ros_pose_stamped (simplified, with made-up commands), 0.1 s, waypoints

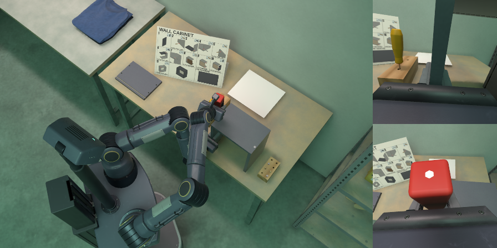R 589 205 399, 59 48 -65, 64 -77 0, 42. L 599 209 125, 87 50 2, 50 -87 0, 16. Base. Camera 220 -580 1924, 11 44 -89, 94 -33 -4
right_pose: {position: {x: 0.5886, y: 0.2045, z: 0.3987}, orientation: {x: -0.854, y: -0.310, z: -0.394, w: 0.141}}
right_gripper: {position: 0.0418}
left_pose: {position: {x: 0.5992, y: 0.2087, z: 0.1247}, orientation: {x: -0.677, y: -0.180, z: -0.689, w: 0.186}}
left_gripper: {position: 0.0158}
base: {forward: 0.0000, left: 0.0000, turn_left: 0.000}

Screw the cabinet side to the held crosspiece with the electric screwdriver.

right_pose: {position: {x: 0.5910, y: 0.2032, z: 0.3875}, orientation: {x: -0.864, y: -0.293, z: -0.390, w: 0.129}}
right_gripper: {position: 0.0319}
left_pose: {position: {x: 0.5992, y: 0.2091, z: 0.1249}, orientation: {x: -0.680, y: -0.185, z: -0.684, w: 0.189}}
left_gripper: {position: 0.0000}
base: {forward: -0.0002, left: -0.0001, turn_left: -0.001}
